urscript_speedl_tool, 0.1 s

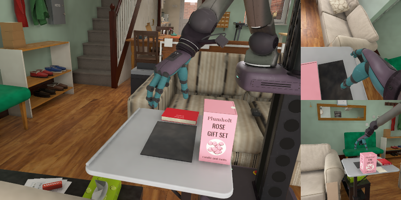R 62 224 643, 0 100 3, -84 1 -55, 96, tips 15 -12 123, 24 106 124, 6 106 125, -10 40 66, -22 39 59. Camera 698, 1 34 94, 100 -2 0

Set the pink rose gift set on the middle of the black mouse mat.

speedl(in_tool([0.048, -0.073, -0.054, -0.03, 0.04, 0.70]), a=5)
rq_move(0)
set_thumb([0.000, 0.000, 0.000])
set_index([0.000, 0.000, 0.000])
set_middle([0.000, 0.000, 0.000])
set_ring([0.000, 0.000, 0.000])
set_little([0.000, 0.000, 0.000])
